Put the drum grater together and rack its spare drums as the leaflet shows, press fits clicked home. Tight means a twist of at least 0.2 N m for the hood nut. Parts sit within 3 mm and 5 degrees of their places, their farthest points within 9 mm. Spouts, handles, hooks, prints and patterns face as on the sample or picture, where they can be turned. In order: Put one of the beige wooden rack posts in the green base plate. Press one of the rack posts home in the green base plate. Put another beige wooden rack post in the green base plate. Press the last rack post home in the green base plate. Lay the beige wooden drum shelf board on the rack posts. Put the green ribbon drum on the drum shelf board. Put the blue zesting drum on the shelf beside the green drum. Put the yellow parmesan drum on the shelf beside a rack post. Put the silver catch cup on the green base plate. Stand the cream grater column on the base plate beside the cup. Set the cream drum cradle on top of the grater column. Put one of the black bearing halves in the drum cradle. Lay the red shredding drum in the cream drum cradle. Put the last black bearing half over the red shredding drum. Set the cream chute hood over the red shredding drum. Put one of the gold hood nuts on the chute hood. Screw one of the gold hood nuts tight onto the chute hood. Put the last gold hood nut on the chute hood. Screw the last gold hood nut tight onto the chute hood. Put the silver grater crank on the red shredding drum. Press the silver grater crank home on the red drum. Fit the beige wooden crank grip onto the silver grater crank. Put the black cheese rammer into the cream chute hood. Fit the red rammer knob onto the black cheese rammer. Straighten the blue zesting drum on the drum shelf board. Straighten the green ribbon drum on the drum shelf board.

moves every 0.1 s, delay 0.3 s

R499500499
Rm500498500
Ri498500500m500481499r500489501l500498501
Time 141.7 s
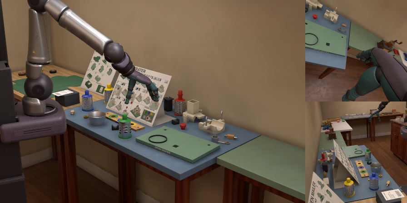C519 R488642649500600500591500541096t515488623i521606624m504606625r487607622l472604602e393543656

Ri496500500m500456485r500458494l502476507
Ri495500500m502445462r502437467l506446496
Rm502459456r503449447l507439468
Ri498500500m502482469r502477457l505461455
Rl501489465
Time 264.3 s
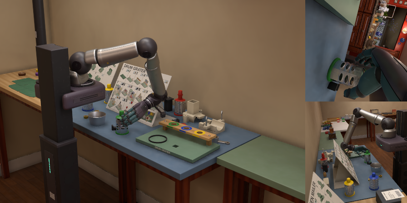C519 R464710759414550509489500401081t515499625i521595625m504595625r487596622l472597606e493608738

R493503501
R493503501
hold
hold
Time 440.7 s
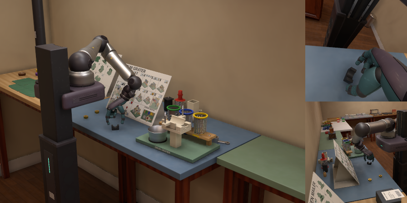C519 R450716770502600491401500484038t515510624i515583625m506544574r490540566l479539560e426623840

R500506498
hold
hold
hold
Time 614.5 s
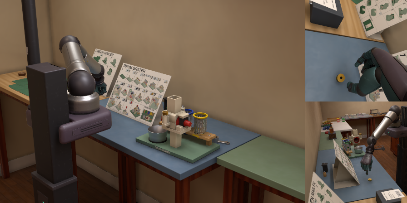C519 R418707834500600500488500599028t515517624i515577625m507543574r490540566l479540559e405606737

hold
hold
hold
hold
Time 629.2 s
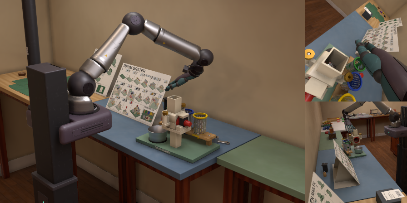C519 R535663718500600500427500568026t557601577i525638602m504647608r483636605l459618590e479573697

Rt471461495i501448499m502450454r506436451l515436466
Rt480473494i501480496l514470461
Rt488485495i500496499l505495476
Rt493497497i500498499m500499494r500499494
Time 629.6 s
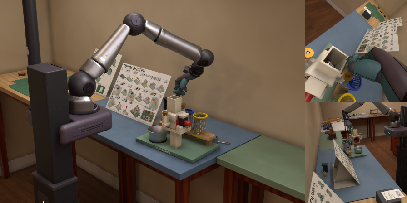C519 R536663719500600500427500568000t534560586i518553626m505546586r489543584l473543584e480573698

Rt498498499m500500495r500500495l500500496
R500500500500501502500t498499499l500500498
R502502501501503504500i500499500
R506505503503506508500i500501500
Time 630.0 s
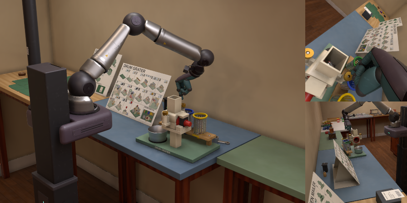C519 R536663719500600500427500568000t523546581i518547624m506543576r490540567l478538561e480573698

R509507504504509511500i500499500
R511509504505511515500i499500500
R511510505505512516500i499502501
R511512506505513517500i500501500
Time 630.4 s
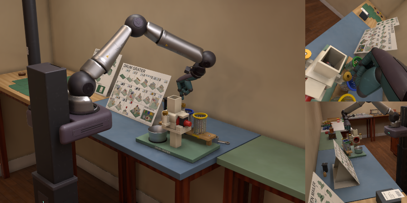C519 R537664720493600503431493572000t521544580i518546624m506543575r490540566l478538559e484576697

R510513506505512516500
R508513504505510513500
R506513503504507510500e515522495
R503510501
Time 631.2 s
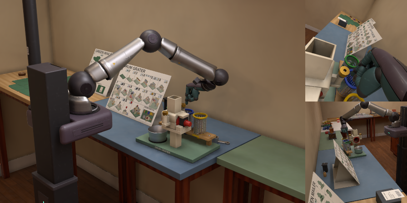C519 R542671723468594515452470582000t521544580i518546624m506543575r490540566l478538559e497591692

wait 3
R499499496
R499499494
R499499492
R499500492
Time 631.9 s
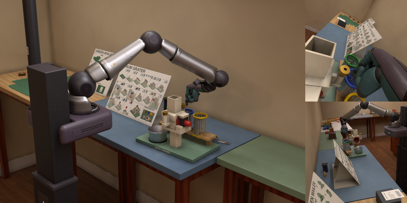C519 R542672723468593515452470582000t521544580i518546624m506543575r490540566l478538559e498591692

R499500492
R499500491
R499499491
R498499492
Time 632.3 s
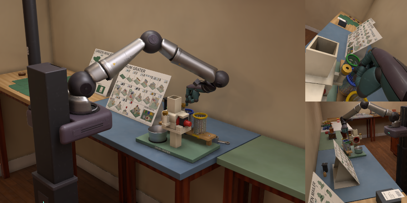C519 R542672721468593515452470582000t521544580i518546624m506543575r490540566l478538559e498591691

R497499492
R496500493
R495500493
R494500493
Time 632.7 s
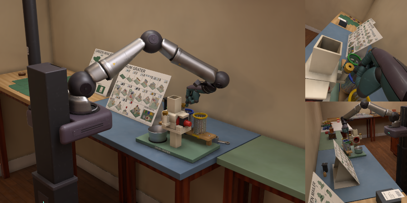C519 R542672718468593515452470582000t521544580i518545624m506543575r490540566l478538559e498590690

R492499493
R491499494i499506502
R491499495
R491500497i499504501
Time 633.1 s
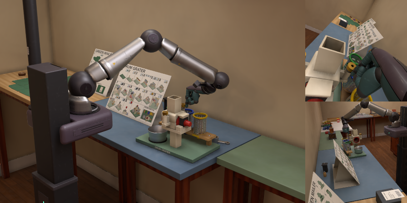C519 R541672716468593515452470583000t521544580i518544623m506543575r490540566l478538559e498589689

R491500498i499505502
R491500499
R491499499
R491499499i499506502
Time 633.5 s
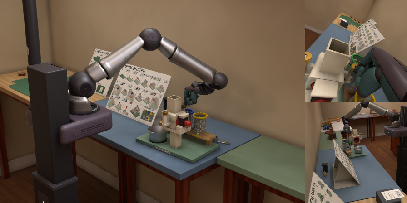C519 R538672715468593515452470582000t521544580i518545624m506543575r490540566l478538559e497588689

R490499501
R491499503i499507502
R491500504i499508502e495497506
R492499505i499508502e495498507
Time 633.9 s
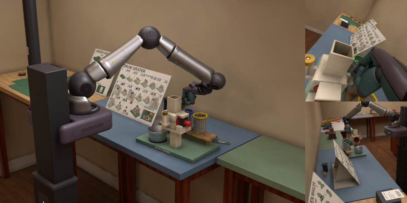C519 R536672714468593515452470583000t521544580i518545624m506543575r490540566l478538559e495586690

R493499506
R495499507i498508502
R497499508
R498499508i498509502
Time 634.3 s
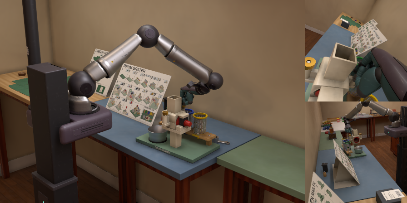C519 R534672715468593515452470583000t521544580i518547624m506543575r490540566l478538559e494585691

R500499509
R501499508i498508502
R502499508
R503499507
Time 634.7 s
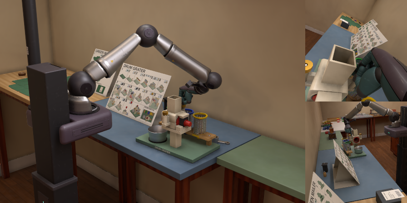C519 R533672717468593515452470582000t521544580i517549625m506543575r490540566l478538559e493585692

R504500505i499503501
R506500504i499502500
R506500503i500501500
R506499503i501494498
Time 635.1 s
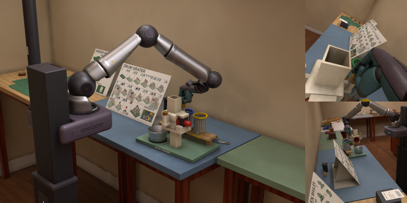C519 R534672720468593515452470582000t521544580i516554626m506543575r490540566l478538559e494586693

R505499503i501493498
R506499502i501493498
R507499501i501493498
R507499500
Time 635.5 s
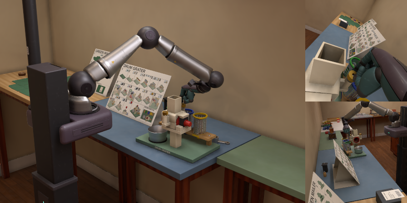C519 R536672722468593515452470582000t521544580i516553626m506543574r490540566l478538559e495587693

R506499499i501494498
R506499497
R506499496i501494498
R506499495
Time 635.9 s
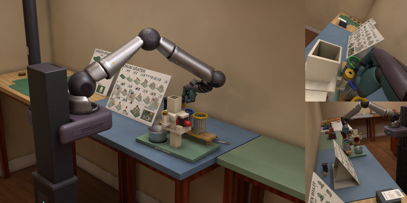C519 R539672722468593515452470582000t521544580i517551625m506543574r490540566l478538559e496589692

R506499494i501494498
R504499493i501496499
R502500492i501496499
R500499492
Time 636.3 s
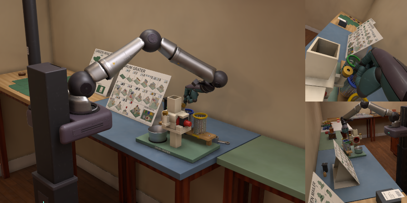C519 R541672721468593515452470582000t521544580i517548624m506543574r490540566l478538559e497590691

R499500492i500498499
R497499492
R496499493
R495499492i500498499
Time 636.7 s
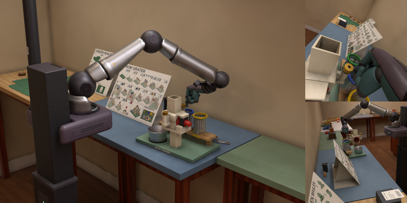C519 R542672719468593515452470583000t521544580i518544623m506543574r490540566l478538559e498591690

R493499493i500499500
R492499493
R492499495i500502501e496497503
R492499496i499504501e496497504
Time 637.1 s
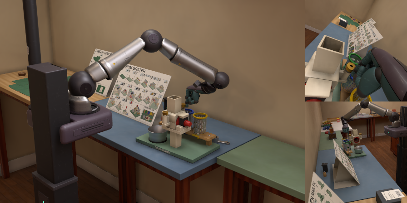C519 R541672717468593515452470583000t521544580i518543623m506543574r490540566l478538559e498589689

R492500496
R492500496
R492500497
R492499498i499504501
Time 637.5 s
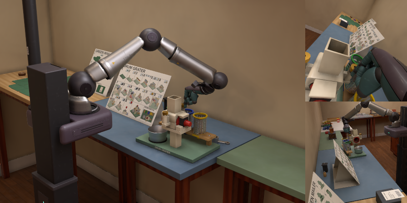C519 R539672715468593515452470582000t521544580i518544623m506543574r490540566l478538559e497588690

R491499499
R491499500i499505501
R491499502
R492500503i499506501
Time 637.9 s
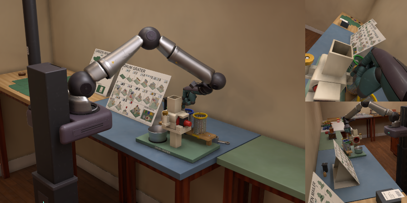C519 R537672714468593515452470583000t521544580i518544623m506543574r490540566l478538559e495587690

R493500504i499506502
R494499505i499507502
R496499506
R497499508i498507502
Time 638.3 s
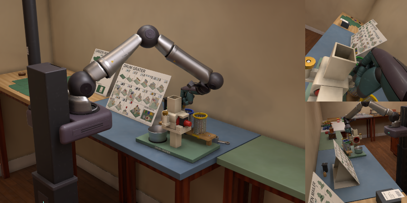C519 R534672715468593515452470582000t521544580i518546624m506543574r490540566l478538559e494585691

R498499508
R500499509i498508502
R502499508
R503499507
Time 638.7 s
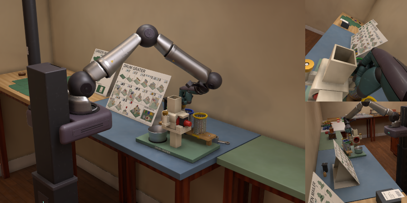C519 R533672717468593515452470582000t521544580i517548625m506543574r490540566l478538559e493585692

R504499506
R506499505i499504501
R507500504
R507500503i499502500
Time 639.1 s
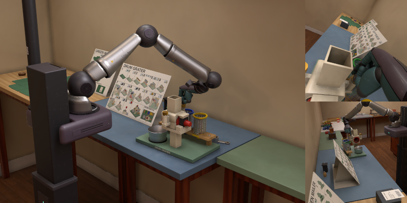C519 R533672720467593515452470582000t521544580i517551625m506543574r490540566l478538559e493585692

R507500502i500499500
R506499502
R506499501i500498499
R507499501
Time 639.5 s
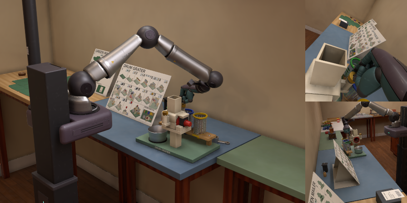C519 R536672721468593515452470582000t521544580i516553626m506543574r490540566l478538559e494587692

R507499500i500499500
R507499499i500497499
R506499498i500496499
R505499497
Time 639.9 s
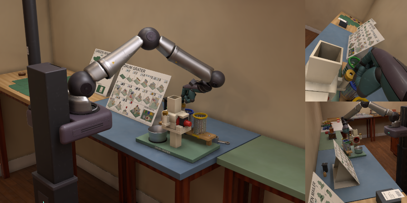C519 R538672722468593515452470583000t521544580i516554626m506543574r490540566l478538559e496588692

R505499496i500497499
R505499495i501496499
R504500493i501495498e502505500
R502500492
